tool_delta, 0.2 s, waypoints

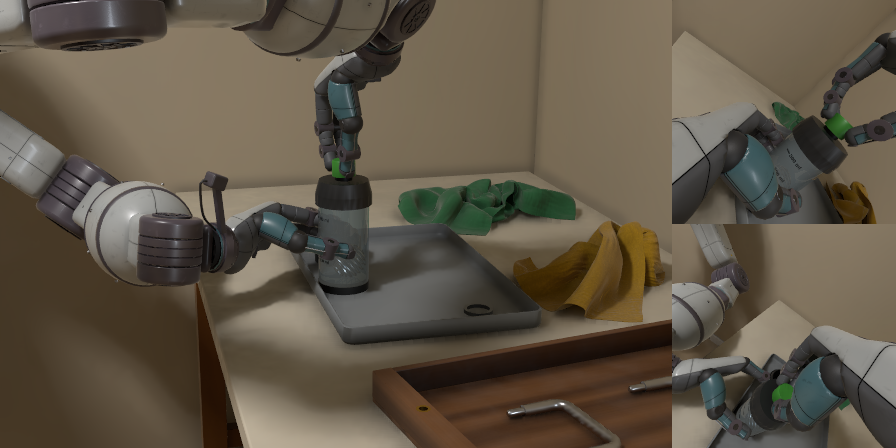R 5 312 1349, -1 100 -1, -33 0 95, 21, tips 21 36 153, 29 77 154, 6 77 154. L 2 427 1350, 97 24 7, 8 0 -100, 63, tips 22 -16 153, 30 -98 155, 6 -100 155. Camera 498, 0 29 96, 100 0 0

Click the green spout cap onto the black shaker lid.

R500500512500500500486t504533488i500478491m501491496 L500499500501499500485t502464492i500522496m501512498
